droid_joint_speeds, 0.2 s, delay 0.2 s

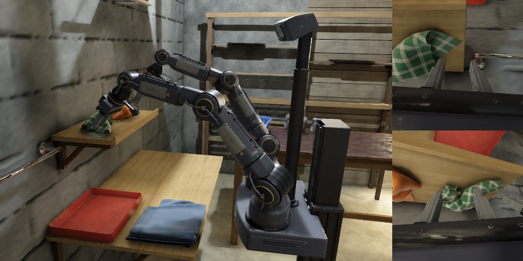R joints -13 35 12 41 -24 79 -6, 644 -134 521, 49 19 -85, -36 93 0, 50. L joints -30 50 -25 36 -4 62 5, 727 73 463, 63 -9 -77, 14 99 0, 40. Torso joints 554. Base. Camera 179 1170 770, 14 -95 -27, -99 -15 2

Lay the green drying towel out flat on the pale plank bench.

[0.00, 0.00, 0.00, 0.00, 0.00, 0.00, 0.00, 0.54, 0.00, 0.07, -0.03, 0.10, -0.02, -0.16, 0.10, 0.73, 0.000, 0.000, 0.000, 0.00]
